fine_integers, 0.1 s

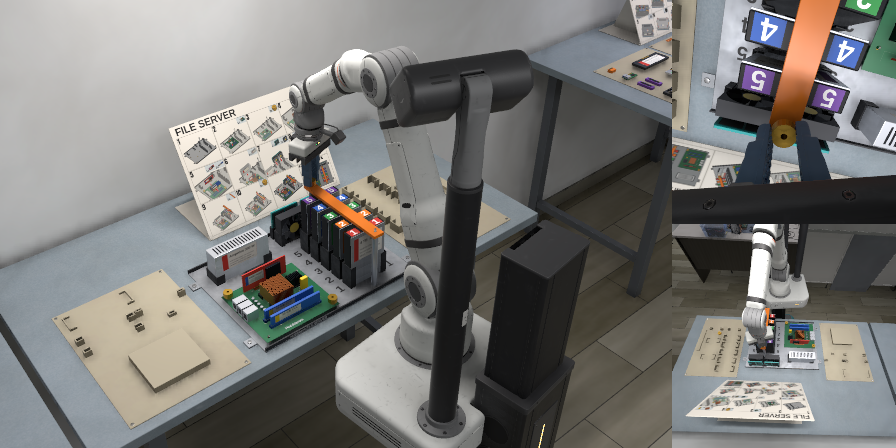R 557 -130 178, 0 0 -100, -22 98 0, 20. Base. Camera -610 945 1208, 57 -57 -59, -71 -70 -1
55732,-12978,17817,3452,-31193,-36,1975,0,0,0

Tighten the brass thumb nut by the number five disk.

55725,-12954,17905,466,-31381,-40,1682,6,0,0
